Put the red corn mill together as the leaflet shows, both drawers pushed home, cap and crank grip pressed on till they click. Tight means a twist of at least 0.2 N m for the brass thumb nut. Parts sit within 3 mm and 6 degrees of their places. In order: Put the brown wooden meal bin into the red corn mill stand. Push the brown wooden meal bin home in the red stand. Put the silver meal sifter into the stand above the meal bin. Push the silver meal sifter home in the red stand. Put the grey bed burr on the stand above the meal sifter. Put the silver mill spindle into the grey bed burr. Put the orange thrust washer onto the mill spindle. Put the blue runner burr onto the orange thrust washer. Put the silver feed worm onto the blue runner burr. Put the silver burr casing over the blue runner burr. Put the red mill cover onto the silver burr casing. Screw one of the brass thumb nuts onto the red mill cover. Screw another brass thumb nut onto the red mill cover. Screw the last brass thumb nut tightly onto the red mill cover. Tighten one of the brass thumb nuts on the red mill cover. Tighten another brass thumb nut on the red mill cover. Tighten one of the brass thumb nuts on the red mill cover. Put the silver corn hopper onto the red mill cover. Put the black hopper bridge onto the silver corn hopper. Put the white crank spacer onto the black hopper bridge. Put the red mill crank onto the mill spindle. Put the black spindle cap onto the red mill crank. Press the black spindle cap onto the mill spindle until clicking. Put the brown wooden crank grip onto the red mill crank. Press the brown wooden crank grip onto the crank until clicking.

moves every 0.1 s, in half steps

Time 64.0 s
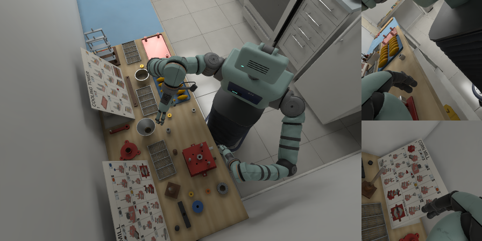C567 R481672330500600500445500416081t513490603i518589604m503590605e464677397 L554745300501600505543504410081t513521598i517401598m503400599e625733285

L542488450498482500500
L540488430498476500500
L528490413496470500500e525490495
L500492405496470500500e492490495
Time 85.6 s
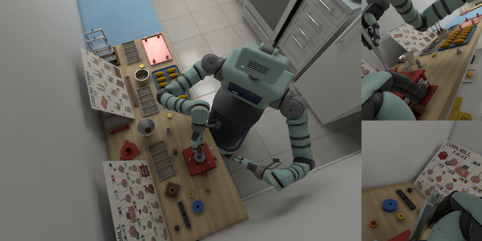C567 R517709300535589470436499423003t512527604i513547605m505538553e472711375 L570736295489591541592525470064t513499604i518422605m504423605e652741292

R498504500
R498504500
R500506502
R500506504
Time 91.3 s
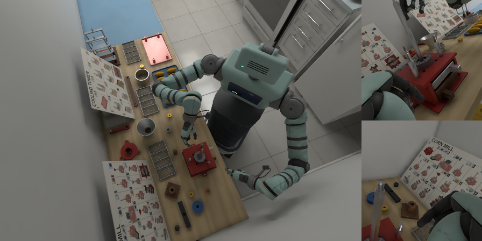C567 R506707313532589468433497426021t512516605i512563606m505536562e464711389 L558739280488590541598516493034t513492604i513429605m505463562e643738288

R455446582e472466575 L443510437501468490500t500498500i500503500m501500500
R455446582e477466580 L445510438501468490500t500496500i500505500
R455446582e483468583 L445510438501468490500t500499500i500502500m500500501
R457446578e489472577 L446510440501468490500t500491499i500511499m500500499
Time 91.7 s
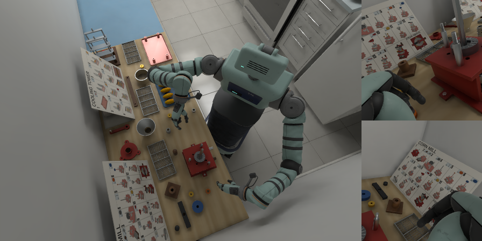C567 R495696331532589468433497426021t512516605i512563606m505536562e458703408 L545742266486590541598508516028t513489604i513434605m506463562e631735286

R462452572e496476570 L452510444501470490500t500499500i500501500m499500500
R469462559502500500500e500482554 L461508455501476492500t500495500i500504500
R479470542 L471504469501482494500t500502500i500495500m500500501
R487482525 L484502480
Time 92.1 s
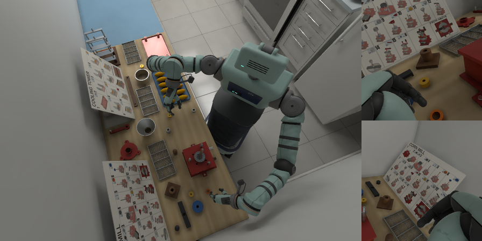C567 R488688343532589468433497426021t512516605i512563606m505536562e458698421 L536745256485590540594501533022t513485604i513438605m505463562e621731285

R497490510 L495498491498496500500
hold
hold
hold
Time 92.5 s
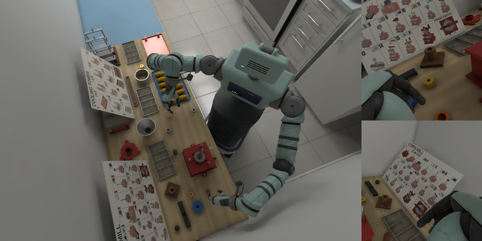C567 R487687344532589469433498426021t512516605i512563606m505536562e458698423 L535745254485591539594501535026t513487604i513434605m505463563e620730285

hold
hold
R502498500 L504496500
hold
L502496500
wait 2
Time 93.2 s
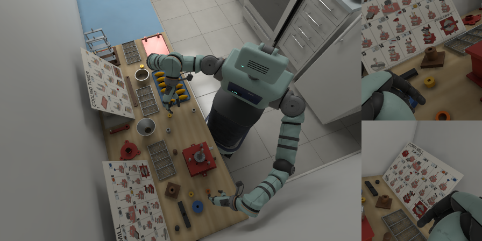C567 R487687344532589469433498426021t512516605i512563606m505536562e458698422 L535745254485591539594501535026t513487604i513434605m505463563e620730285

L492510501
L482524502
L479530504
L483530504500498500500
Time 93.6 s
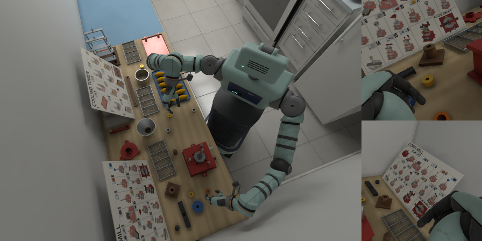C567 R487687344532589469433498426021t512516605i512563606m505536562e458698422 L532750254485591539594501535026t513487604i513434605m505463563e617731286

L487530509
L493528511
L496526514
L499522512
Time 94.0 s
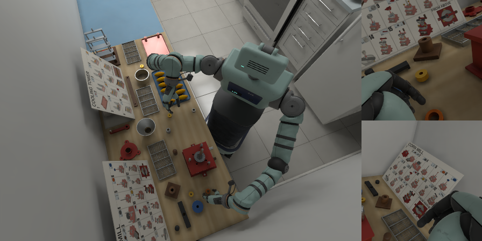C567 R487687344532589469433498426021t512516605i512563606m505536562e458698422 L530757256484591539593501536026t513487604i513434605m505463563e616735288

L499510508
hold
hold
hold
Lt500495500i500504500
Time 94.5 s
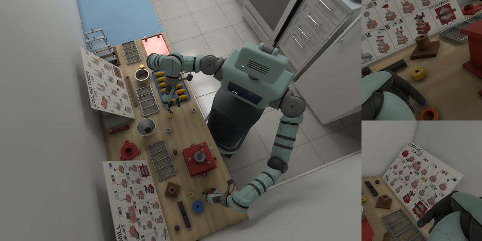C567 R487687344532589469433498426021t512516605i512563606m505536562e458698422 L529758257484591539593501536026t513487604i513434605m505463563e616736288

hold
Li500504500
Lt500496500i500504500
Lt499496500
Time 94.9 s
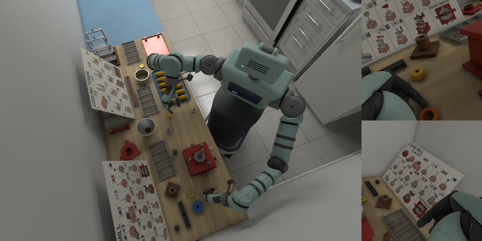C567 R487687344532589469433498426021t512516605i512563606m505536562e458698422 L529758257484591539593501536020t513483604i513440605m505463563e616736288

Li499504500
Lt499496500i499503500
Lt499496500i500504500
Lt499495500i500504500
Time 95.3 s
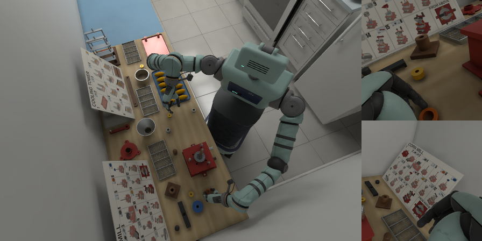C567 R487687344532589469433498426021t512516605i512563606m505536562e458698422 L529758257484591539593501536015t514481605i513443605m505463563e616736288

Lt499495500i500504500
Lt499495500i500504500
Lt499494500i500504500
Lt499496499i500502499
Lt499494498i501505498m500500497
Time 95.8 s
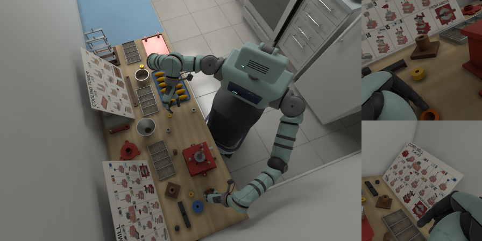C567 R488687344532589469433498426021t512516605i512563606m505536562e458698422 L529758257484591539593501536012t514479605i513446605m505463563e616736288

hold
Lt499492498i501506499
L502490500m500500497
L502472502
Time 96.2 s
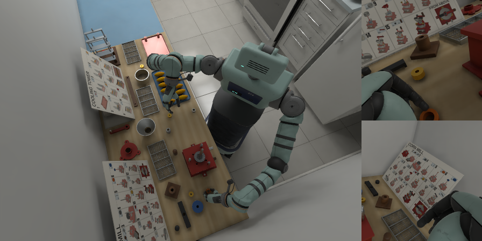C567 R487687344532589469433498426021t512516605i512563606m505536562e458698422 L529758257485591539593500536011t513478604i513446605m505463559e616736288

L501452510500494502500t500494499i500505499m500500497
L499436524500486502500t501495499
L500426536500480500500e511490493
L497416544500476500500
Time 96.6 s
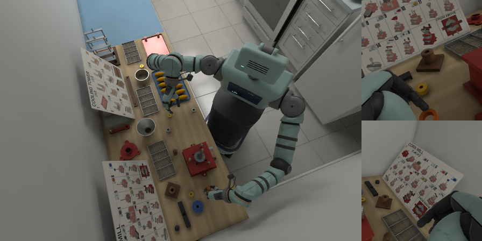C567 R487687344532589469433498426021t512516605i512563606m505536562e458698422 L528745261480591537590501544011t513478604i513446605m506463557e619733286

L495408548500472500500
L495408548502470500500
L497406548502472500500t501494499i501506498
L496406550502472500500i501507498
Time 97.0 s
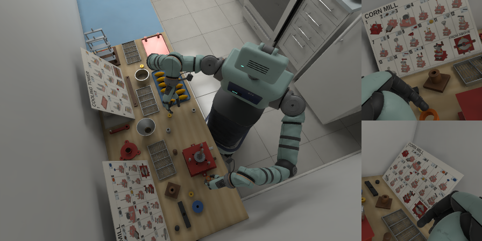C567 R487687344532589469433498426021t512516605i512563606m505536562e458698422 L527725271473591532578501563011t513478604i513446605m506463557e620724283

L494408550502472500500
L495408548500472500500t501493499i501506499m500500499e475432491
L494406550500470500500e470426495
L496406550502470500500
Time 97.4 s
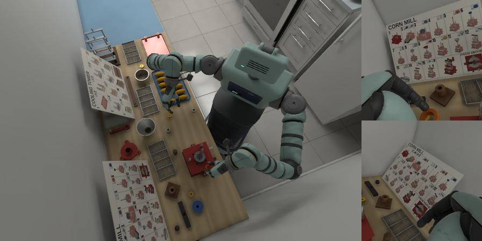C567 R487687344532589469433498426021t512516605i512563606m505536562e458698422 L525705282466591525562501579011t513478605i513446606m506463556e615708280

L496418552502474500500
L494438554502476500500
L494460554500478500500
L495482546500484500500
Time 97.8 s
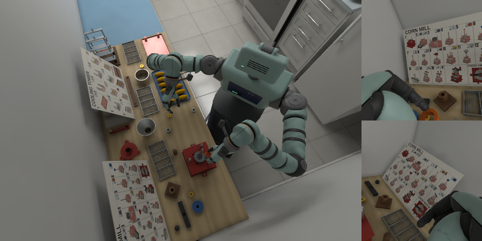C567 R487687344532589469433498426021t512516605i512563606m505536562e458698422 L523692293462591518545501589011t514478605i513446606m506463556e610690282

L499494530502492502500
L503498512t501495499i501506498
L504498502500500500500i501505498m500500501
hold
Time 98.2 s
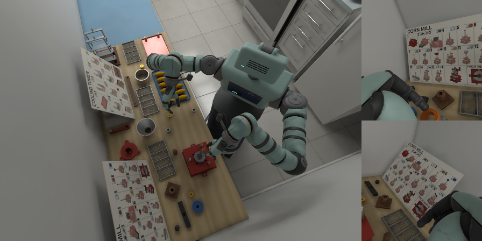C567 R487687344532589469433498426021t512516605i512563606m505536562e458698422 L522692297461591517542501591011t514478605i513446605m506463556e609688282

Lt500495499i500505499
L496498504
L485500508498500498500
L483502508496500496500
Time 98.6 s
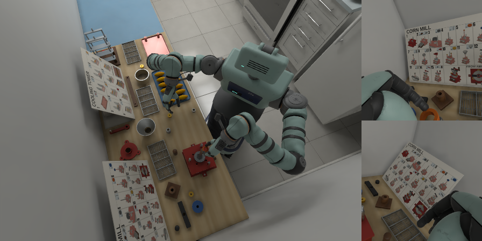C567 R487687344532589469433498426021t512516605i512563606m505536562e458698422 L520692298462591517542501591011t514478605i513446606m506463557e607687283

L487502507
L496504504498500500500
L502506502
L504510500
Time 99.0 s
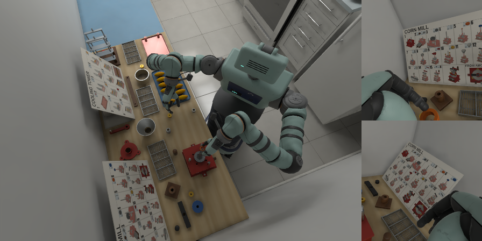C567 R487687344532589469433498426021t512516605i512563606m505536562e458698422 L518694298463592515542502591011t514478605i513446606m506463557e605687284

L504514500e494520499
L502518502e494524499
L502520502
L504514500
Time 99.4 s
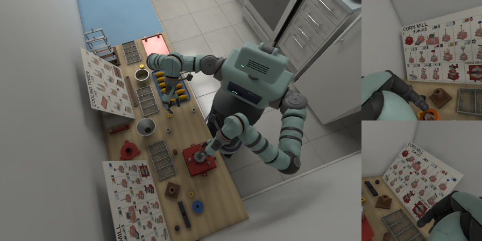C567 R487687344532589469433498426021t512516605i512563606m505536562e458698422 L518698299463592515542502591011t514478605i513446606m506463557e605691283

hold
L504498500
hold
hold
L502514500
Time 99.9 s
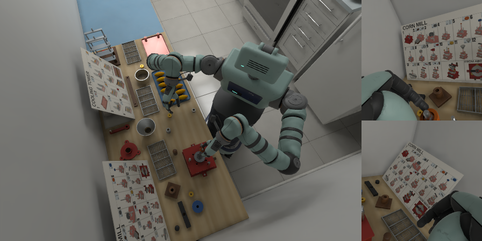C567 R487687344532589469433498426021t512516605i512563606m505536562e458698422 L518699299463592515542502591011t514478605i513446606m506463557e605692283

L502534500
L504550502
L504560502
L504568500e504558498
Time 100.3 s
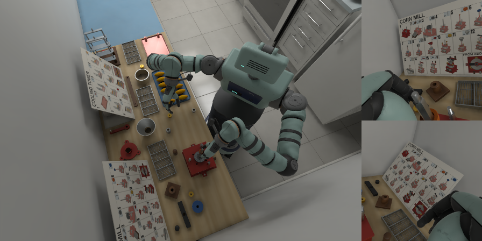C567 R487687344532589469433498426021t512516605i512563606m505536562e458698422 L518710299463592515542502591011t514478605i513446606m506463557e606699282

L504572500e504562500
L502572500e506558503
L502568502e508554505
L504556502e505544507
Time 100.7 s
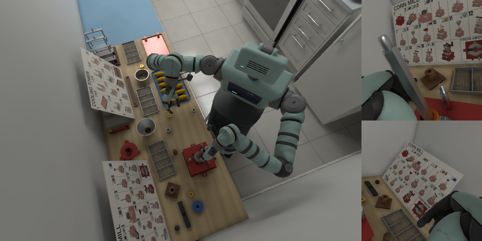C567 R487687344532589469433498426021t512516605i512563606m505536562e458698422 L518726299463592515542502591011t514478605i513446606m506463557e608712283

L504542500e506534505
L504532500e504528504
L502526500
L502512500
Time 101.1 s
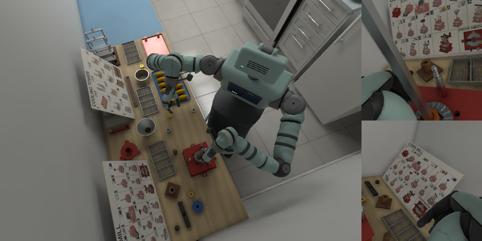C567 R487687344532589469433498426021t512516605i512563606m505536562e458698422 L518735298463592515542502591011t514478605i513446606m506463557e609718283

hold
hold
Lt500497500i501505499
Lt500499500i500502500
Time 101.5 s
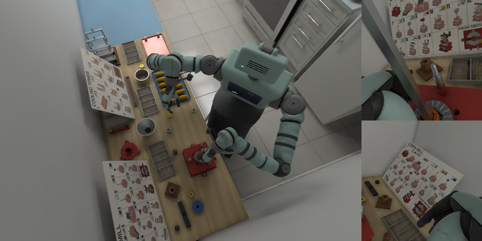C567 R487687344532589469433498426021t512516605i512563606m505536562e458698422 L518735298463592515542502591011t514477605i513446606m506463557e609718283

L502498502500498500500t500501500i500499500
L502496502t500502500i500499500
L506478501t500502500i500498500
L508458499t500503500i500498500
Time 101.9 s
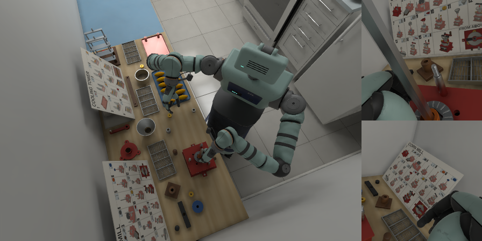C567 R487687344532589469433498426021t512516605i512563606m505536562e458698422 L518734298463592515541502591013t514479605i513444606m506463557e609717283

L510446497t500505500i500494500m500500501
L513444495t499504500m500500502
L515450494500498500500m500499503
L521456490500496500500m500500504
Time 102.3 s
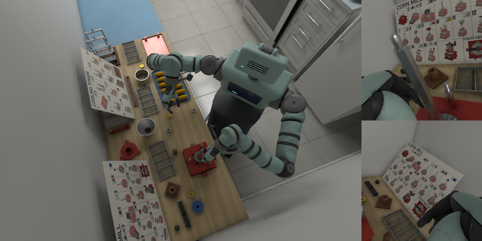C567 R487687344532589469433498426021t512516605i512563606m505536562e458698422 L520723297463592515541502591020t514483605i513438606m506463558e610709282

L532454481500492500500
L539448474500488500500m500501503
L541454460502484500500t499500500
L536468448502480500500
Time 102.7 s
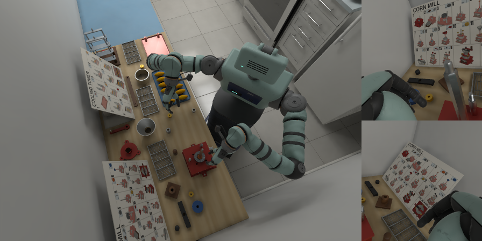C567 R487687344532589469433498426021t512516605i512563606m505536562e458698422 L528713291462592512533501595021t513484605i513438606m506464562e616701279

L517500437500478502500
L498532431500480502500e500538502
L486550428500482500500
L482556426500482500500
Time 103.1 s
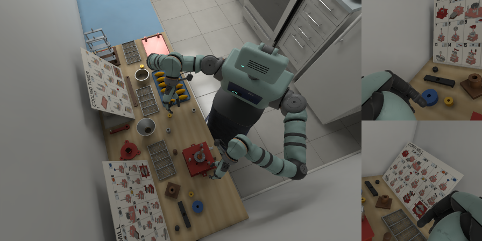C567 R487687344532589469433498426021t512516605i512563606m505536562e458698422 L528718276460591507518500598021t513484605i513438606m506464562e618706279

L482558426500480502500
L482558428498480502500
L480560427498480502500
L480558427500482502500
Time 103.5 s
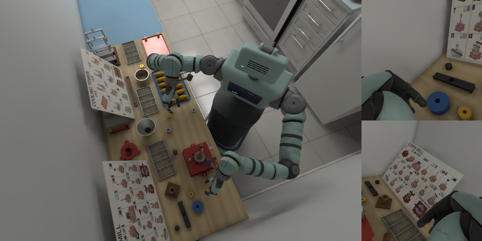C567 R487687344532589469433498426021t512516605i512563606m505536562e458698422 L524732259459591501503500600021t513484605i513438606m506464562e615713281

L483552434500484502500
L486544444498486502500
L490532461498488502500
L493522475498492502500
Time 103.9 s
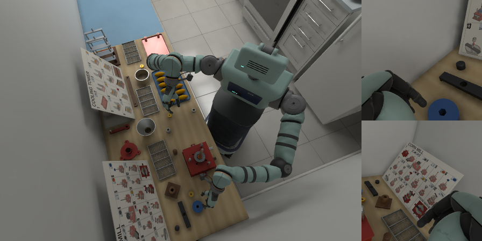C567 R487687344532589469433498426021t512516605i512563606m505536562e458698422 L520742246459591497492500600021t513484605i513438606m506464562e610717283

L497510488
hold
L502498500
hold
hold
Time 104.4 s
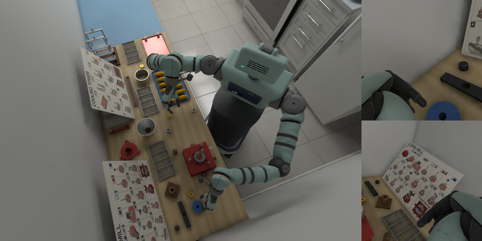C567 R487687344532589469433498426021t512516605i512563606m505536562e458698422 L519744244458591496491500600021t513484605i513438606m506464562e609718284

Lt500503500i500496500m499500503
Lt500511501i501487501m499496518
Lt500520500i502482500m498477536
Lt500523498i505478498m498456538
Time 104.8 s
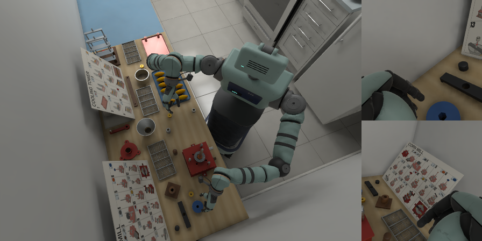C567 R487687344532589469433498426021t512516605i512563606m505536562e458698422 L519744244458591496491500600046t512497606i514423607m504454590e609718284

Lt500517497m499455524
Lt500510498m500470509
Lm500483500
hold
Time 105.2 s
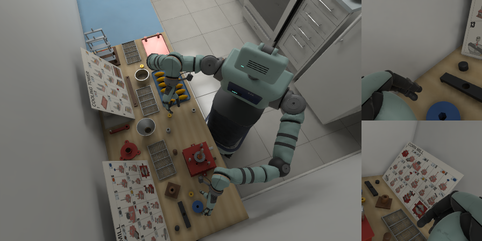C567 R487687344532589469433498426021t512516605i512563606m505536562e458698422 L519744244458591496491500600081t512511603i518411604m503414606e609718284

hold
L499514490500488500500t500495502i500502501m500503500
L492534479500480500500i500505501m500505500
L488542481500482500500m500505500
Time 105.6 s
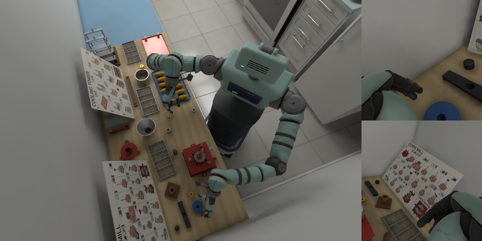C567 R487687344532589469433498426021t512516605i512563606m505536562e458698422 L518749240459591492481500598079t512507604i518415605m503415605e605719285

L487540487500488502500t500495500i500505500m500504500
L487534492500494502500t500496501i500502500m500502500
L488528497t500499500m500502500
L496516500t500497500i500502500m500502500
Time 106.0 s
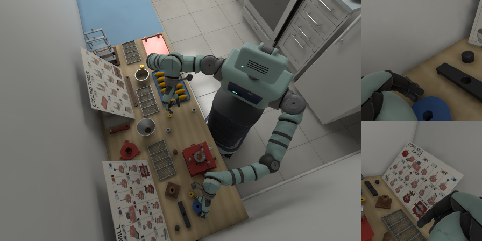C567 R487687344532589469433498426021t512516605i512563606m505536562e458698422 L515757239459591491477500597073t513503605i517418605m503418605e600721288

Lt500491501i500506501m500504500
Lt500501500i500501500m500501500
Lt500503499i500498499m500499500
Lt500502499i500500499m500503500
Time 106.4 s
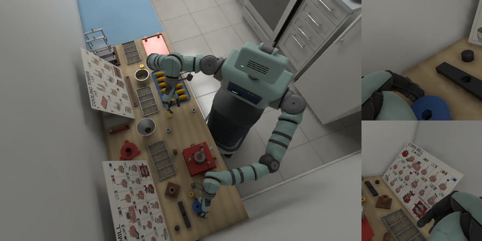C567 R487687344532589469433498426021t512516605i512563606m505536562e458698422 L515757239459591491477500597070t512502605i517420605m503419605e600722288

Lt500499499i500504500m500505500
Lt500496499i500506500
L502496502t500496500i500506500m500505500
Lt500495500i500505500m500505500
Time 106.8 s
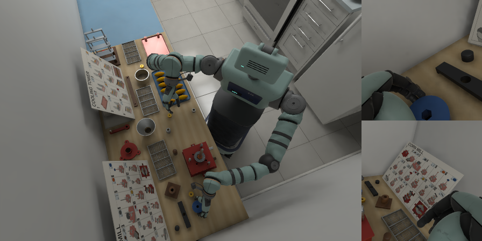C567 R487687344532589469433498426021t512516605i512563606m505536562e458698422 L515757239459591491477500597060t513498604i517426605m503425605e600722288

Lt500494500i500506500m500505500
Li500506500m500505500
Lt500495500i501500500m500500501
Li500502500m500501500
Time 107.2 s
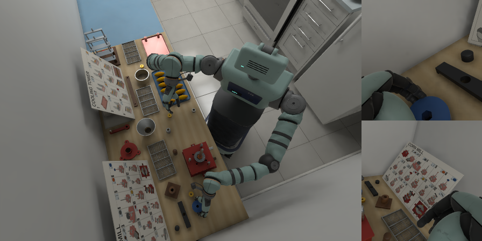C567 R487687344532589469433498426021t512516605i512563606m505536562e458698422 L515757239459591491477500597054t512495604i518429605m503428605e600722288

Lt501489500i500506500m500503500
Lt501483499i499511499m500506499
Li500511499
Lt501483498i500512499m500507499
hold
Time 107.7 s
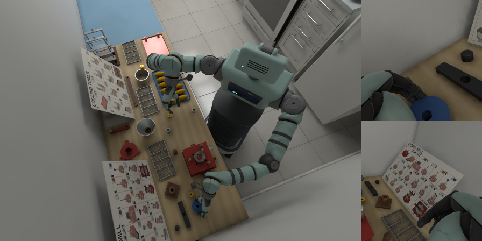C567 R487687344532589469433498426021t512516605i512563606m505536562e458698422 L515757239459591491477500597052t513493604i518430605m503428605e600722288

Lt501483498
Li499512499
hold
L504490500
L504482502
L503468506500502500500
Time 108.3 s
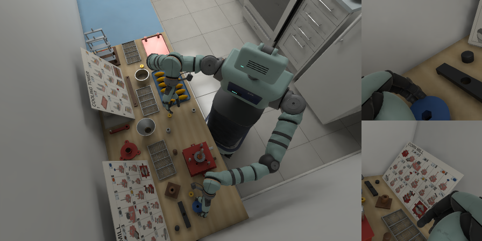C567 R487687344532589469433498426021t512516605i512563606m505536562e458698422 L515756239459591491478500597051t512493604i518430605m503428605e600721288

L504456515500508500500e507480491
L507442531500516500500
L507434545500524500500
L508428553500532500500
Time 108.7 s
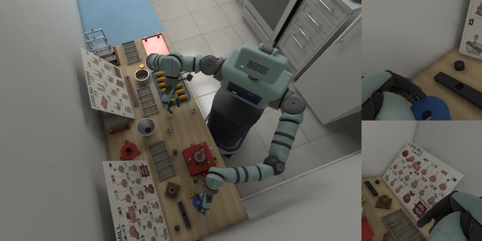C567 R487687344532589469433498426021t512516605i512563606m505536562e458698422 L515745245458591495489500599051t512493604i518430605m503429605e604718285

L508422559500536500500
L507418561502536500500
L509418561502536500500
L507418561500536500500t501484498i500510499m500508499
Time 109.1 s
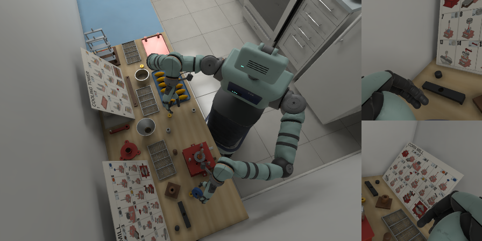C567 R487687344532589469433498426021t512516605i512563606m505536562e458698422 L516728258458591507516500599030t513480603i517440604m503434604e610712282

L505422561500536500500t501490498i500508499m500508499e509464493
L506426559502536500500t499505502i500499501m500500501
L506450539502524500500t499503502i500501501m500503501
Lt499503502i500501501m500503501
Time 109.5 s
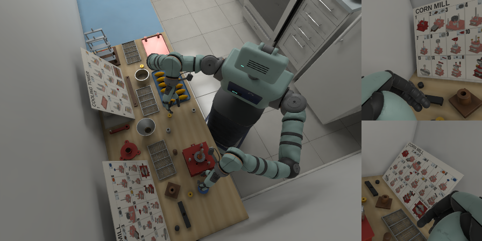C567 R487687344532589469433498426021t512516605i512563606m505536562e458698422 L517714270461591516538500592024t513477604i517444605m503438605e612705281

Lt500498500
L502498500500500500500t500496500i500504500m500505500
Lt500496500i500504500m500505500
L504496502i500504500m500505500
